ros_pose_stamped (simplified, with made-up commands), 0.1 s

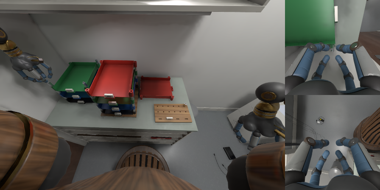R 244 -535 238, -46 -24 -85, 56 67 -49, 38, tips 0 -29 179, 29 0 179, 0 29 179, -29 0 179. L 529 737 300, 1 0 -100, -70 -72 0, 38, tips 0 30 178, 28 0 178, 0 -28 179, -28 0 178. Base. Head 5 54. Camera 106 7 767, 59 5 -81, 9 -100 0
right_pose: {position: {x: 0.2437, y: -0.5349, z: 0.2376}, orientation: {x: -0.353, y: -0.895, z: 0.206, w: 0.177}}
right_gripper: {position: 0.0381}
right_thumb: {thumb_x: 0.0000, thumb_y: -0.0291, thumb_z: 0.1787}
right_index: {index_x: 0.0291, index_y: -0.0001, index_z: 0.1788}
right_middle: {middle_x: -0.0002, middle_y: 0.0286, middle_z: 0.1788}
right_ring: {ring_x: -0.0291, ring_y: 0.0001, ring_z: 0.1787}
left_pose: {position: {x: 0.5289, y: 0.7370, z: 0.3004}, orientation: {x: -0.927, y: 0.376, z: -0.004, w: 0.000}}
left_gripper: {position: 0.0378}
left_thumb: {thumb_x: 0.0000, thumb_y: 0.0298, thumb_z: 0.1782}
left_index: {index_x: 0.0281, index_y: 0.0004, index_z: 0.1783}
left_middle: {middle_x: 0.0003, middle_y: -0.0277, middle_z: 0.1786}
left_ring: {ring_x: -0.0281, ring_y: 0.0004, ring_z: 0.1778}
base: {forward: 0.0000, left: 0.0000, turn_left: 0.000}
head: {pan: 0.092, tilt: 0.937}

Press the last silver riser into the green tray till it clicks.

right_pose: {position: {x: 0.2438, y: -0.5348, z: 0.2374}, orientation: {x: -0.353, y: -0.895, z: 0.206, w: 0.177}}
right_gripper: {position: 0.0377}
right_thumb: {thumb_x: 0.0000, thumb_y: -0.0297, thumb_z: 0.1788}
right_index: {index_x: 0.0295, index_y: -0.0004, index_z: 0.1792}
right_middle: {middle_x: -0.0004, middle_y: 0.0286, middle_z: 0.1788}
right_ring: {ring_x: -0.0290, ring_y: 0.0002, ring_z: 0.1787}
left_pose: {position: {x: 0.5212, y: 0.6954, z: 0.2974}, orientation: {x: -0.925, y: 0.380, z: -0.013, w: 0.000}}
left_gripper: {position: 0.0396}
left_thumb: {thumb_x: 0.0000, thumb_y: 0.0293, thumb_z: 0.1791}
left_index: {index_x: 0.0292, index_y: 0.0004, index_z: 0.1779}
left_middle: {middle_x: 0.0003, middle_y: -0.0299, middle_z: 0.1788}
left_ring: {ring_x: -0.0290, ring_y: 0.0004, ring_z: 0.1779}
base: {forward: -0.0001, left: -0.0002, turn_left: 0.000}
